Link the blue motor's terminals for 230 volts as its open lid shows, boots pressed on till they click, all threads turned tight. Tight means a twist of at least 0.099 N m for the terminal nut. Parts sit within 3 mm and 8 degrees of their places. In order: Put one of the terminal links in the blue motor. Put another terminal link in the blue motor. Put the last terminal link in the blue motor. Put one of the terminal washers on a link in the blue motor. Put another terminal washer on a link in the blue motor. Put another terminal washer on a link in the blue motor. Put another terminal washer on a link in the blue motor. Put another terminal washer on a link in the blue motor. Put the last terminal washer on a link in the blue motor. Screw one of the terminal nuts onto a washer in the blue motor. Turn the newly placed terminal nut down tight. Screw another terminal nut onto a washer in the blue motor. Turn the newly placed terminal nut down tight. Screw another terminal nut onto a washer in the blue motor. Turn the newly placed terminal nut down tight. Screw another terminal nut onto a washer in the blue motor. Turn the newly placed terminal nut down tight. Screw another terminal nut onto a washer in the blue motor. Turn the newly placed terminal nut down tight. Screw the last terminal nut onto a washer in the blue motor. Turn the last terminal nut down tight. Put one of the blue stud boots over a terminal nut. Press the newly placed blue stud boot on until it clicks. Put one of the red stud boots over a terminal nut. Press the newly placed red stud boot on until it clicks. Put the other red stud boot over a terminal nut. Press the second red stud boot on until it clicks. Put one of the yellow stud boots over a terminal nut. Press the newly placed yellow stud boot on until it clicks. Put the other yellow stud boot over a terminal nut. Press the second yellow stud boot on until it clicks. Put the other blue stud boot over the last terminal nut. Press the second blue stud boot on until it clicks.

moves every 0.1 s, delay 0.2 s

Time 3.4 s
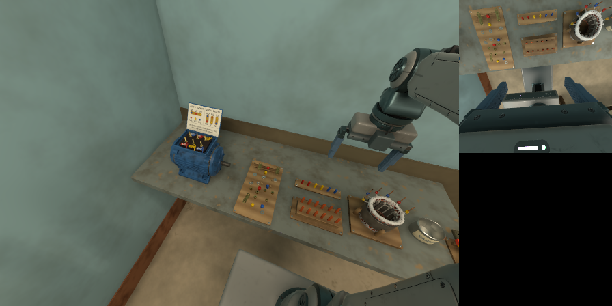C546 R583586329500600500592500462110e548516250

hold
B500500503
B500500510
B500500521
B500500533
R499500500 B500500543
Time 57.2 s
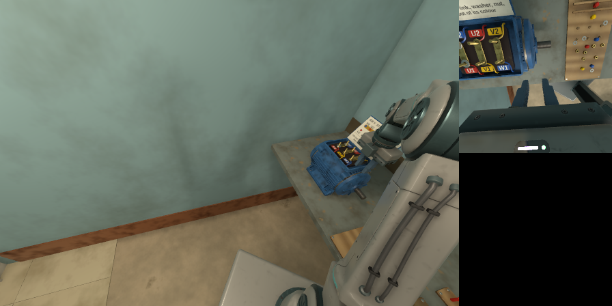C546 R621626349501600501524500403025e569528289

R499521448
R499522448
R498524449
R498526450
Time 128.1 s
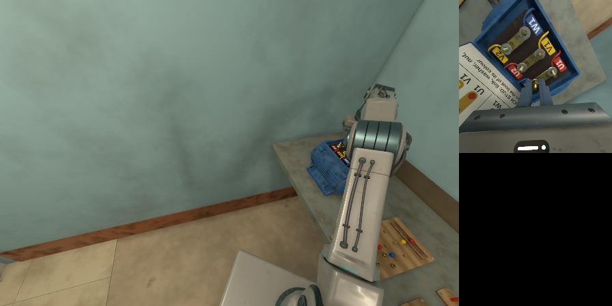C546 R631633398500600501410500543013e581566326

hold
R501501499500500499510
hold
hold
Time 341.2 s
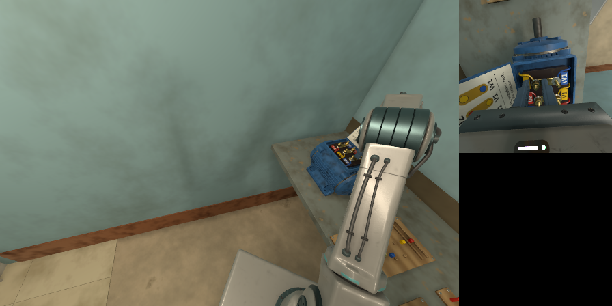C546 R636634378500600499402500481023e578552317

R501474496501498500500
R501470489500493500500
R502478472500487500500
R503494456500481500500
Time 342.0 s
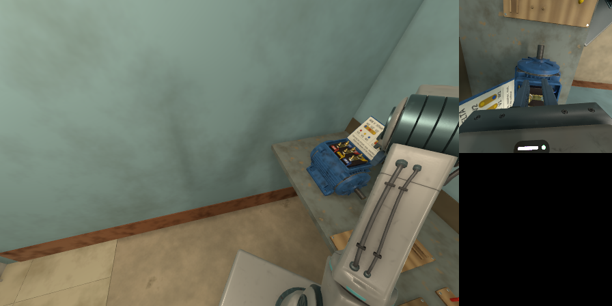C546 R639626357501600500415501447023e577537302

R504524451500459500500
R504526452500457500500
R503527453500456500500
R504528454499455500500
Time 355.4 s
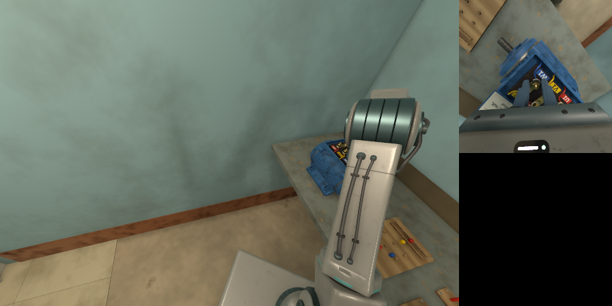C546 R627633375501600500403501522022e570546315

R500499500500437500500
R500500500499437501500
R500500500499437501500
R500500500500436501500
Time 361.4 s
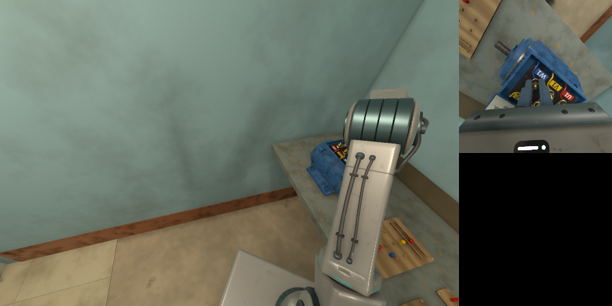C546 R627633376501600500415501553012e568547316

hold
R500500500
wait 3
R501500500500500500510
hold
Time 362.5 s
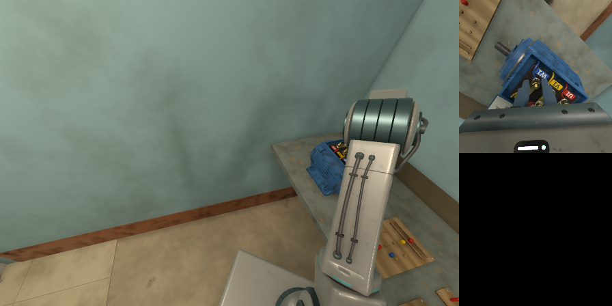C546 R627633376501600500416501554022e568547316

R500500499499447500500
R501500499500438500500
R500500500500437500500
R500500500500437500500
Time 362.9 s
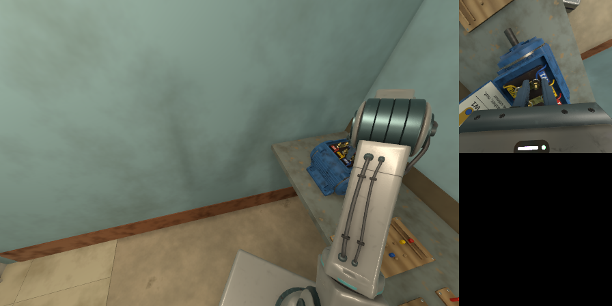C546 R627634375501600500400501493022e571545314

R500500500499437501500
R500500500499437501500
R500500500500437500500
R500500500500437500500
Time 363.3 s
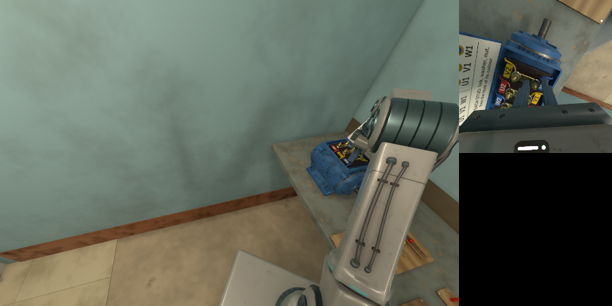C546 R627634375501600500443500418022e577544310

R500499500499437500500
R500500500499437500500
R499500500500437501500
R499500500500436501500
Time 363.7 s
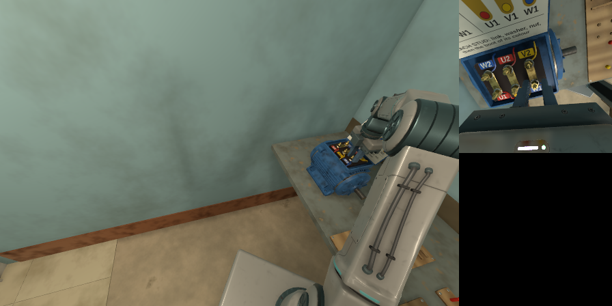C546 R627633375501600500528499404022e582543306

R500500500500436500500
R500500500499437500500
R500500500499437500500
R500500500500437500500
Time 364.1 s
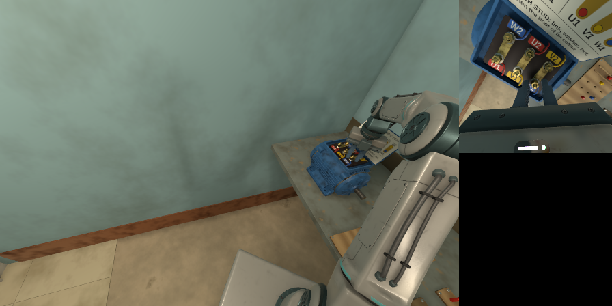C546 R627633375501600500593499463022e588543303

R500500500500437500500
R500500500500437500500
R500500500499437500500e518505491
R500500500499437500500
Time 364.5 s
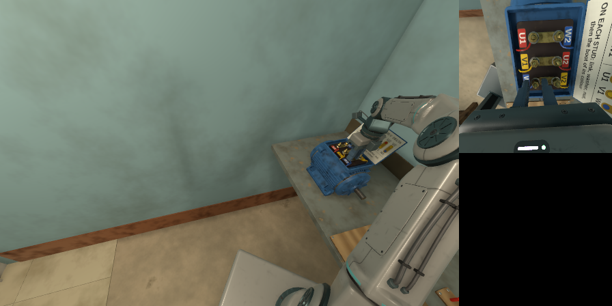C546 R627633376501600500587499549022e593544300

R500500500500437500500
R500500500500437500500
R500500500500437500500
R500500500499437500500
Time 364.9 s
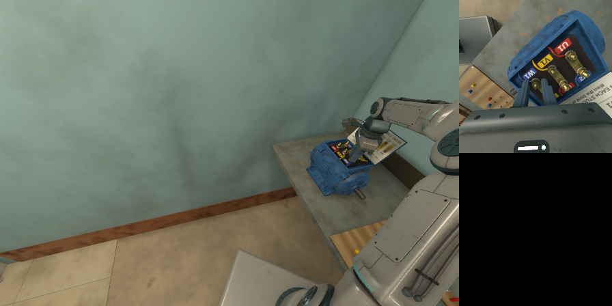C546 R627634376501600500516500599022e600547296

R500500500499437500500
R500500500500437500500
R500499500500446501478
R500500499500469501500
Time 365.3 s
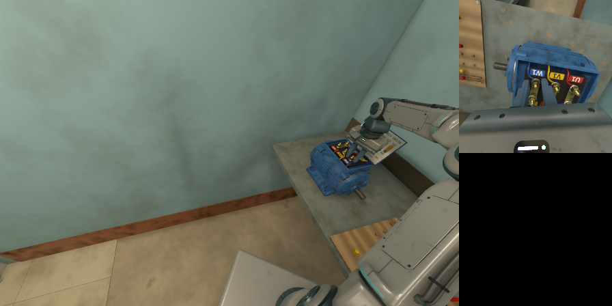C546 R627634376502600500433501574022e606550294

R499500500500489500500
hold
R500500500500510500500
R500500500500533500500
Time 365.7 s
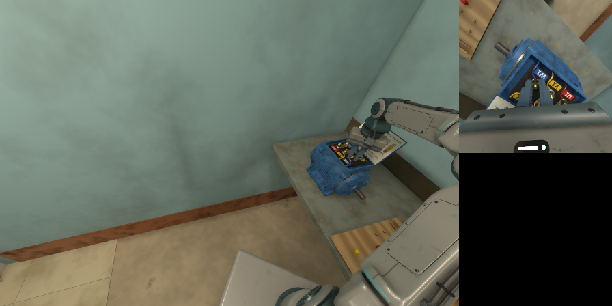C546 R627634376501600500415501553013e608551293

R500501500500553500500
R500501500500562500500
R500501500500563500500
R501501499500563500500
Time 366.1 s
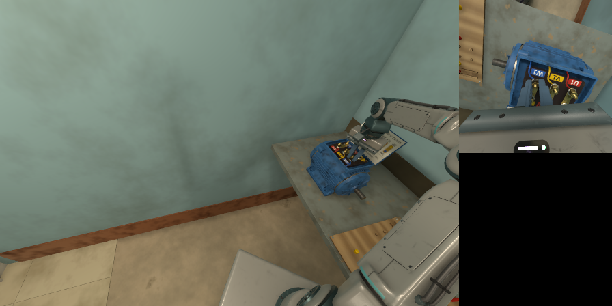C546 R627634376501600500462500593012e604549295

R501501499500563500500e487495506
R501501499500563500500
R501501499500563500500
R500501499499564500500
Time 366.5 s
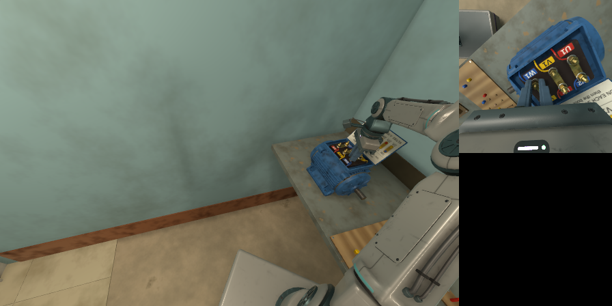C546 R627633376500600501549499587012e598546298

R500501499499564500500
R500501499499563500500
R500501498500563500500
R500501498500563500500
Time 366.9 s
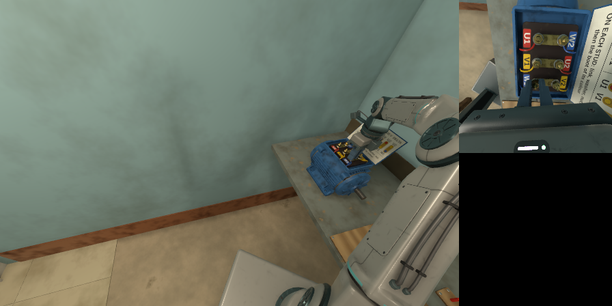C546 R627633376501600501599499516012e592544301

R500501498499563500500
R500501498499563500500
R500501498499563500500
R500501498500563500500e489500507
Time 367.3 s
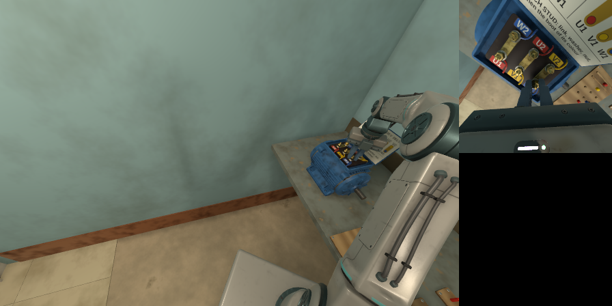C546 R627633376501600501574500433012e586543304

R500501498500563500500
R500501499500564500500
R500501499500564500500
R500501499500563500500
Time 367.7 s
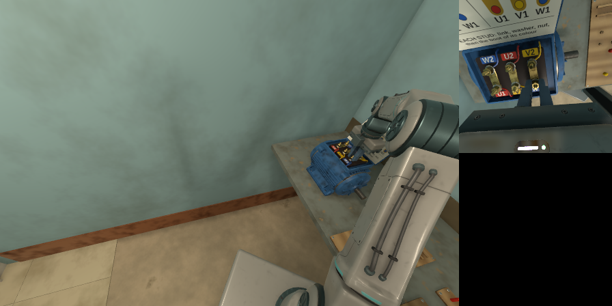C546 R627633376501600501494501400012e580543308

R500501499500563500500
R500501499500563500500
R500501499500563500500
R500501499500563499500
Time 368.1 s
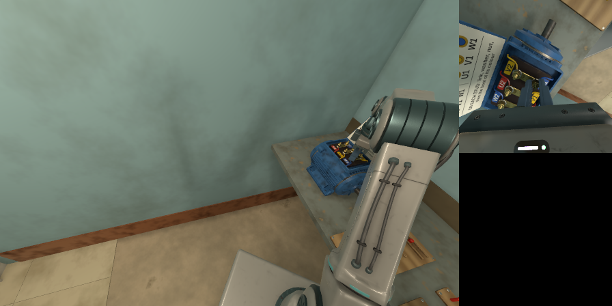C546 R627633376501600501412501452012e575544311

R500501499500563499500
R501501499500563500500
R501501499500554500500
R501501499500531500500
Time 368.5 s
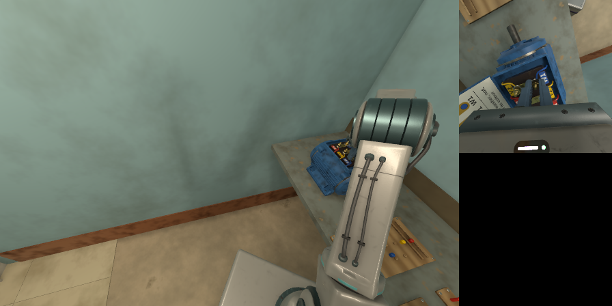C546 R627633376501600501404501528012e569546315

hold
hold
R500500500500500500500
hold
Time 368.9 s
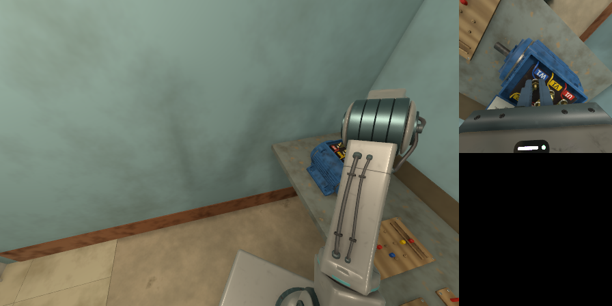C546 R627633376501600501415500553012e567547317

hold
hold
R501500500500499500510
hold
R500500500
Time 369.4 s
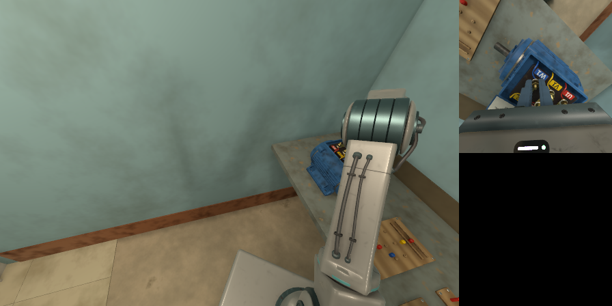C546 R627633376501600501415500553022e567547317

R499500500499485499500
R500501499499461499500
R501501499500443500500
R501501499500437501500
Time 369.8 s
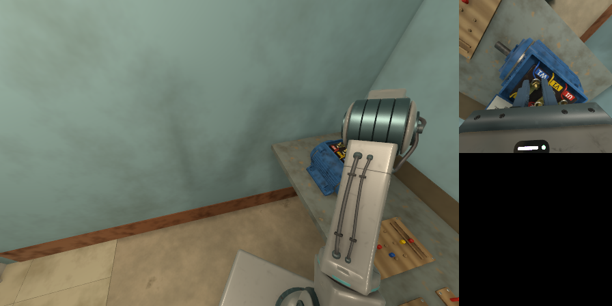C546 R627633376501600500408501540022e568546316

R500500500499437501500
R499499501499437500500
R500500500500437500500
R500500500500437500500
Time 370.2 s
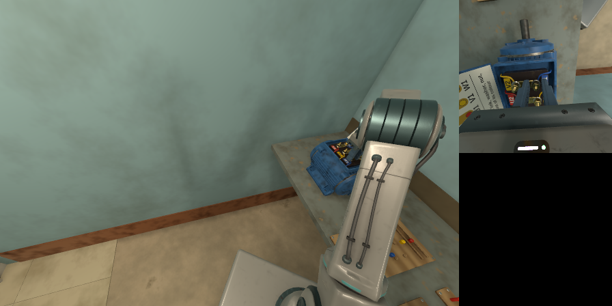C546 R627634375501600500416501445022e574545312

R500500500499437501500
R500499500499436501500
R500500500500436501500
R500500500500437500500
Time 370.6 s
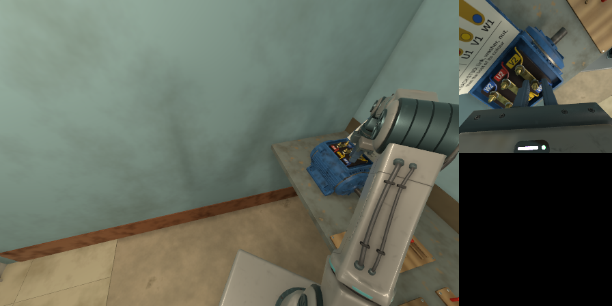C546 R627634376501600500479500402022e580544308

R499500500500437500500
R499500500500437500500
R500500500499437500500
R500500500499437500500
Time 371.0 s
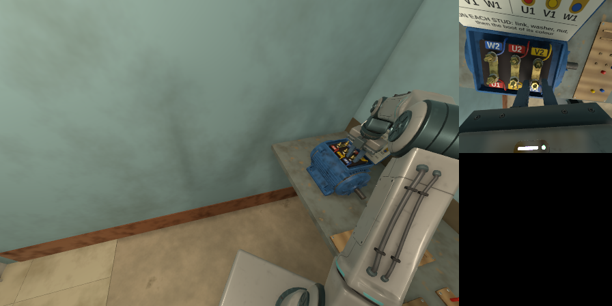C546 R627634376501600500564500423022e585543305

R500500500499437500500
R500500499500437501500
R500500500500437501500
R500500500500437500500
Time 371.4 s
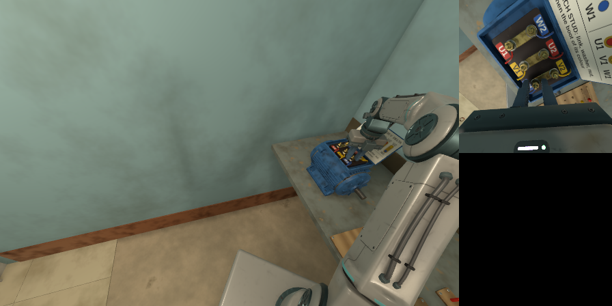C546 R627634376501600500600499502022e591544302

R500500500500437500500
R500500500500437500500
R500500500500437500500
R500500500500437500500e517507491
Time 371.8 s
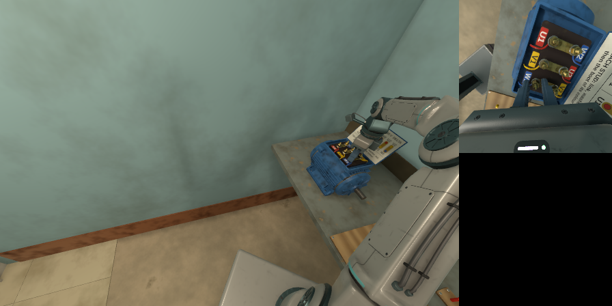C546 R627634375501600500561499579022e597545298

R500499500499437500500
R501500500500437500500
R500500500500436500500
R500500499500437500478
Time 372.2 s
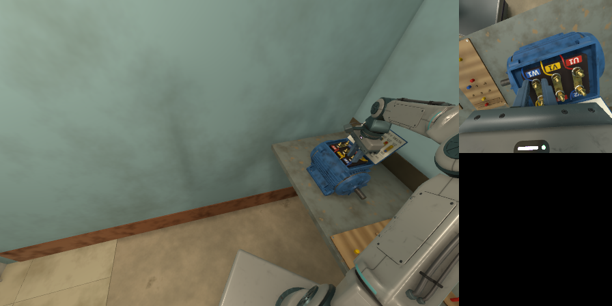C546 R627633376501600500476500597022e603548295

R500500500500452500500
R501500500500477500500
R500500500500494500500
hold
